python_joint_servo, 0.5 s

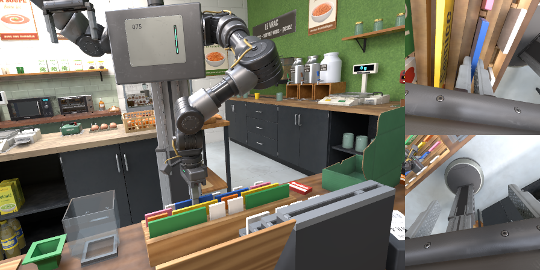R joints 138 35 -91 138 -76 45 -161, 332 -199 598, 0 0 -100, 0 -100 0, 110. L joints 66 14 -115 94 -61 -25 101, 396 116 80, 0 0 -100, -93 -38 0, 7. Torso joints 931. Base. Camera 1046 184 447, -97 -4 -23, -2 100 -8
right.servo_j([2.401, 0.606, -1.583, 2.403, -1.321, 0.792, -2.813])
right.gripper.move(0.110)
left.servo_j([1.155, 0.252, -1.999, 1.646, -1.057, -0.440, 1.755])
left.gripper.move(0.007)
torso.move(0.931)
base.move(0.000, 0.000, 0.000)

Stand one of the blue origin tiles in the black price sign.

right.servo_j([2.404, 0.602, -1.582, 2.397, -1.323, 0.796, -2.815])
left.servo_j([1.339, 0.391, -1.956, 1.860, -1.165, -0.338, 1.830])
left.gripper.move(0.000)
torso.move(0.930)
